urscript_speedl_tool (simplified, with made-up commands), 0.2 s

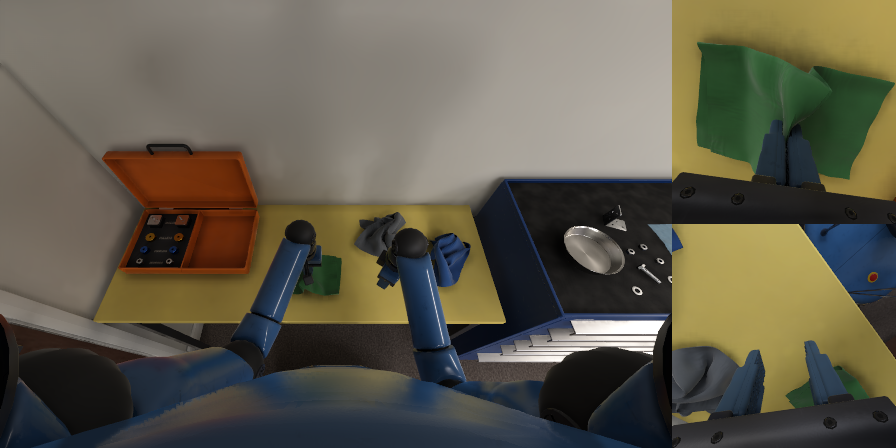R 148 775 310, -8 100 5, -54 0 -84, 44. L -90 835 361, 0 100 0, -100 0 0, 7. Base. Head 0 57. Camera 887, 0 84 54, 100 0 0

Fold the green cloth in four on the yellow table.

right: speedl(in_tool([0.000, 0.000, 0.000, 0.00, 0.00, 0.00]), a=5)
right: rq_move(136)
left: speedl(in_tool([0.001, -0.018, -0.113, 0.00, 0.00, 0.00]), a=5)
left: rq_move(236)
set_base([0.000, 0.000, 0.00])
set_head([0.00, 0.00])
